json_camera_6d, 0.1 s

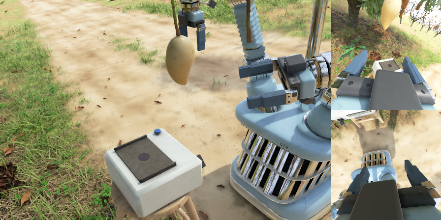R 102 -249 1101, 10 86 51, -54 -38 75, 94. L 182 -53 641, -96 18 20, 1 -69 72, 94. Camera 1192, -10 -86 -51
{"right": {"position": [0.102, -0.249, 1.101], "rotation": [-0.838, 0.345, -0.423, -0.537, -0.383, 0.752], "gripper": 0.094}, "left": {"position": [0.182, -0.053, 0.641], "rotation": [-0.269, -0.698, -0.664, 0.014, -0.692, 0.722], "gripper": 0.094}}

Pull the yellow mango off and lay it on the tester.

{"right": {"position": [0.101, -0.249, 1.101], "rotation": [-0.838, 0.345, -0.423, -0.537, -0.382, 0.752], "gripper": 0.094}, "left": {"position": [0.165, -0.054, 0.624], "rotation": [-0.119, -0.743, -0.659, 0.095, -0.669, 0.737], "gripper": 0.094}}
